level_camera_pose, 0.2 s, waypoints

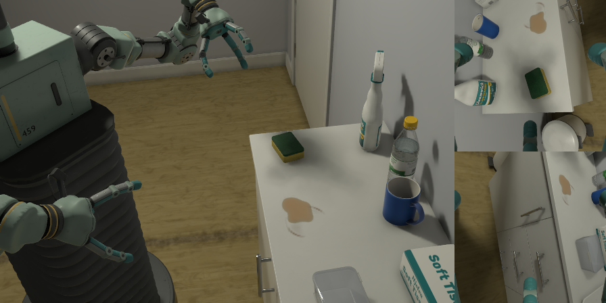R -273 734 712, 51 62 60, 84 -23 -49, 142, tips 0 -82 147, 71 41 147, -71 41 147. L -30 679 1208, 39 64 -66, -91 18 -37, 125, tips 0 71 147, 61 -35 147, -61 -35 147. Camera 966, -4 63 77, 100 7 0
R432684428551562560584477451142t500500500i500500500m500500500 L492670552539564434409518463125t500500500i500500500m500500500

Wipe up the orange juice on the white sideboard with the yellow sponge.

L510690549539570440408521465120t500498500i498502500m502502500
